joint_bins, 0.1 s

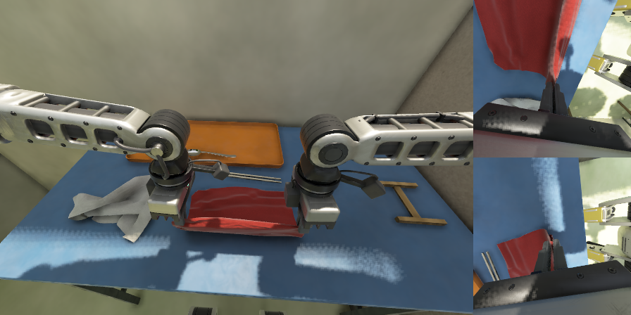R joints 88 40 -97 127 92 -89 -3, 292 -130 98, -14 -8 -99, -99 1 14, 7. L joints 94 40 -104 127 -86 85 -5, 296 134 97, -14 8 -99, -99 2 14, 2. Torso joints 391. Base. Camera 121 3 466, 70 3 -71, 4 -100 0

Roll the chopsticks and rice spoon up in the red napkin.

121 126 123 134 121 131 137 0 121 126 123 135 120 125 137 0 128 128 128 128
